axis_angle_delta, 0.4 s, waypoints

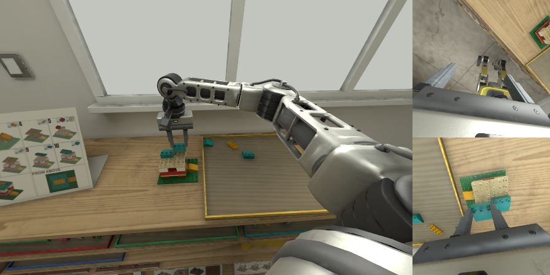R 513 -186 143, 0 0 -100, 42 91 0, 40. L 338 221 397, 0 0 -100, 0 -100 0, 110. Base. Head -33 35. Camera 114 -48 457, 69 -45 -57, -54 -84 0

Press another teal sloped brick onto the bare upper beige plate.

right position: 0.4 0.2 -0.5; rotation: -0.09 -0.14 -0.99 3.0; gripper: 3.0
left position: 0.0 0.0 0.0
base: 0.0 0.0 0.0
